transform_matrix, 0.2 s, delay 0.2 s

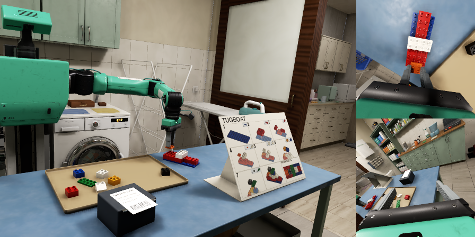R 569 -208 227, 83 48 -27, 39 -86 -33, 110. L 510 513 74, 1 0 -100, 43 -90 1, 25. Base. Camera 1438 -189 431, -77 61 -20, 61 79 8
right matrix: 0.389 0.392 0.834 0.569 -0.170 -0.859 0.483 -0.208 0.905 -0.330 -0.268 0.227; gripper: 0.110
left matrix: 0.903 0.430 0.007 0.510 0.430 -0.903 -0.003 0.513 0.005 0.005 -1.000 0.074; gripper: 0.025
base: 0.000 0.000 0.000

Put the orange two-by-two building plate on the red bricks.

right matrix: 0.388 0.393 0.834 0.570 -0.170 -0.859 0.484 -0.208 0.906 -0.329 -0.266 0.227
left matrix: 0.903 0.430 -0.001 0.510 0.430 -0.903 0.003 0.513 0.000 -0.003 -1.000 0.064; gripper: 0.000
